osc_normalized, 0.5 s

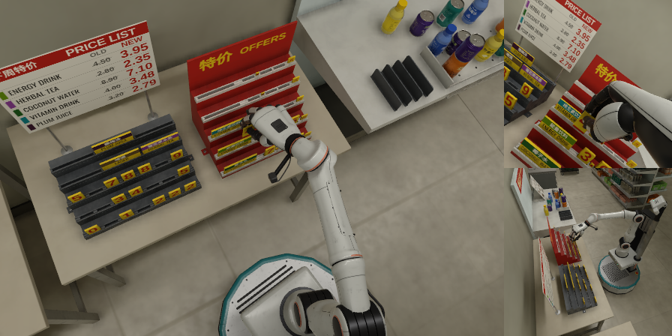R 612 -138 212, 38 2 -93, 93 0 38, 0, tips 25 75 168, 32 96 182, 5 90 182, -13 47 95, -28 47 89. Base. Camera 223 278 1353, 24 -28 -93, -58 -81 9

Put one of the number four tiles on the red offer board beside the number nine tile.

[0.076, -0.671, -0.011, -0.004, 0.006, 0.028, 1.00, 0.000, 0.000, 0.000, 0.000, 0.000, 0.000, 0.000, 0.000, 0.000, 0.000, 0.000, 0.000, 0.000, 0.000, 0.000, 0.000, 0.000, 0.000]
